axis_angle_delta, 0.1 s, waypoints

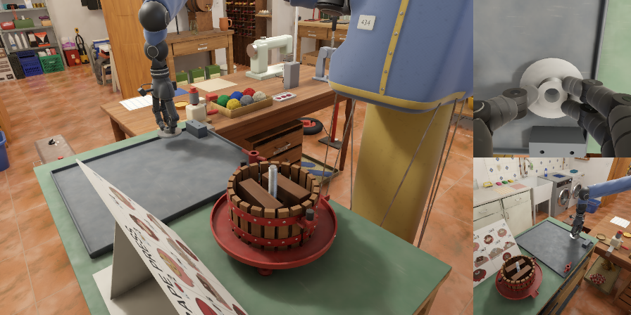R 713 -428 80, 0 1 -100, -1 -100 -1, 27, tips 0 -28 176, 15 21 178, -15 22 178. Base. Camera 1109 561 520, -50 -71 -49, -81 59 -4

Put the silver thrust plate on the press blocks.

position: 0.1 3.4 4.9; rotation: -0.74 0.12 0.67 0.9; gripper: 1.1; thumb: 0.0 2.0 -0.8; index: 0.0 -1.5 -0.6; middle: 0.0 -1.6 -0.6
base: 0.0 0.0 0.0
